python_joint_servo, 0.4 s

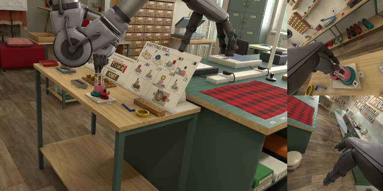R joints 5 3 135 3 -102 3, 429 -279 389, 1 0 -100, 100 -1 1, 96, tips 15 -12 123, 26 105 124, 5 106 125, -16 106 122, -40 102 103. L joints -26 42 104 75 -98 -122, 155 386 138, -7 -9 -99, 63 77 -11, 0, tips 15 -39 125, 21 -53 126, 5 -43 71, -11 -40 63, -27 -38 57. Torso joints 742. Base. Camera 168 -951 496, 16 93 -33, 99 -13 9
right.servo_j([0.082, 0.057, 2.359, 0.046, -1.784, 0.045])
right.gripper.move(0.096)
right.move_thumb(0.015, -0.012, 0.123)
right.move_index(0.026, 0.105, 0.124)
right.move_middle(0.005, 0.106, 0.125)
right.move_ring(-0.016, 0.106, 0.122)
right.move_little(-0.040, 0.102, 0.103)
left.servo_j([-0.450, 0.729, 1.813, 1.317, -1.709, -2.137])
left.gripper.move(0.000)
left.move_thumb(0.015, -0.039, 0.125)
left.move_index(0.021, -0.053, 0.126)
left.move_middle(0.005, -0.043, 0.071)
left.move_ring(-0.011, -0.040, 0.063)
left.move_little(-0.027, -0.038, 0.057)
torso.move(0.742)
base.move(0.000, 0.000, 0.000)

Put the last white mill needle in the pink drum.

left.servo_j([-0.444, 0.719, 1.803, 1.307, -1.714, -2.143])
left.move_thumb(0.016, -0.044, 0.124)
left.move_index(0.021, -0.048, 0.125)
left.move_middle(0.005, -0.043, 0.072)
left.move_little(-0.027, -0.038, 0.058)
